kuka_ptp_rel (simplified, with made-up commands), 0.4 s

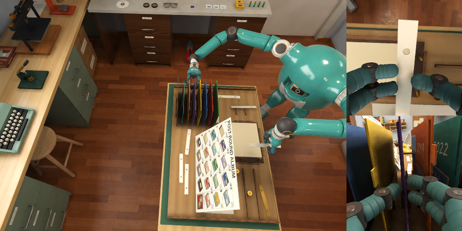R joints 71 87 -65 66 -155 -59 -28, 648 -390 892, 61 79 -1, 79 -61 0, 8, tips 0 -13 145, 12 12 146, -12 12 146. L joints 146 55 -110 74 -57 88 94, 590 164 958, -5 4 -100, 61 79 0, 14, tips 0 16 130, 12 -14 131, -12 -15 131. Torso joints 347. Base. Camera 1218 206 2002, -27 -39 -88, -82 57 0

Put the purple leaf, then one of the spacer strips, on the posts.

R: PTP_REL {A1 2.72, A2 -0.67, A3 -2.84, A4 0.07, A5 0.99, A6 0.96, A7 -0.59}
R: GRIP(7.9)
L: PTP_REL {A1 0.00, A2 0.00, A3 0.01, A4 -0.09, A5 0.01, A6 0.05, A7 -0.07}
L: GRIP(0.0)
